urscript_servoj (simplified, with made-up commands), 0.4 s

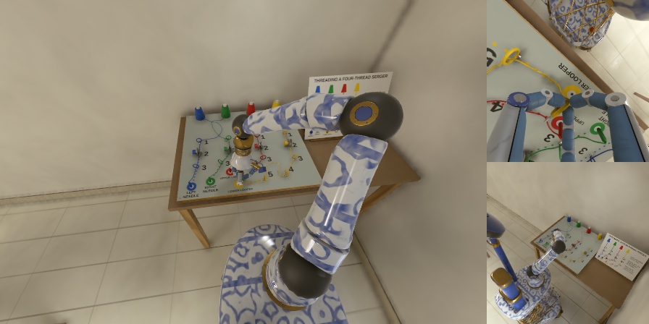R joints 40 39 69 117 -36 60 -56, 410 103 816, -14 4 -99, -23 97 7, 10, tips 0 -13 132, 10 6 131, -11 7 133. Torso joints 408. Base. Head -6 51. Camera 15 142 1426, 62 -7 -78, -11 -99 0
servoj([0.7044, 0.6848, 1.2120, 2.0419, -0.6289, 1.0446, -0.9711])
rq_move(238)
set_thumb([0.000, -0.013, 0.132])
set_index([0.010, 0.006, 0.131])
set_middle([-0.011, 0.007, 0.133])
set_torso([0.408])
set_base([0.000, 0.000, 0.0000])
set_head([-0.1133, 0.8974])

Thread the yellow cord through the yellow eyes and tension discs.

servoj([0.6838, 0.7495, 1.2312, 1.9989, -0.6784, 1.1395, -1.1885])
rq_move(242)
set_thumb([0.000, -0.012, 0.132])
set_middle([-0.010, 0.006, 0.132])
set_base([0.000, 0.000, -0.0002])
set_head([-0.1115, 0.8973])
